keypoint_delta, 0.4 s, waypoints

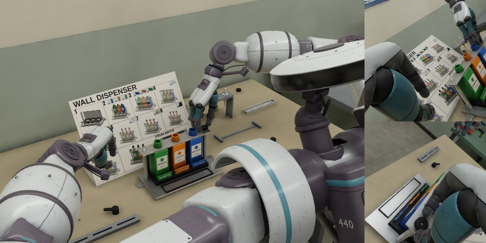R 61 712 1150, 1 100 0, -71 1 -70, 14, tips 21 34 153, 23 83 155, 8 54 93. L -220 657 889, 10 87 49, -19 50 -85, 4, tips 21 -41 153, 24 -76 155, 8 -54 93. Base. Camera 1671, -1 52 85, 100 2 0

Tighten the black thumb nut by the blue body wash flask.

R501501501504499488502499511t500500500i501491500m500500500 L499501500500499501500499501t500499500i500500500m500500500 B500500500
